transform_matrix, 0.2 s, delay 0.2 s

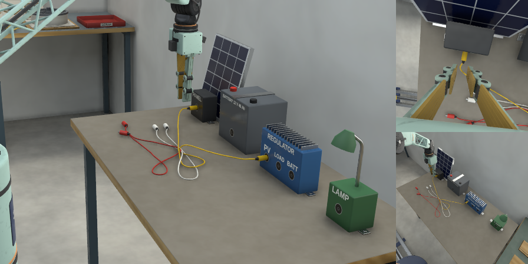R 856 577 904, 1 1 -100, 4 -100 -1, 28. Camera -2 -1384 1552, 40 85 -35, 91 -41 3
matrix: 0.999 0.040 0.005 0.856 0.040 -0.999 0.006 0.577 0.006 -0.006 -1.000 0.904; gripper: 0.028

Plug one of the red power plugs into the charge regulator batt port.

matrix: 0.940 0.340 0.001 0.819 0.340 -0.940 0.001 0.569 0.001 -0.001 -1.000 0.909
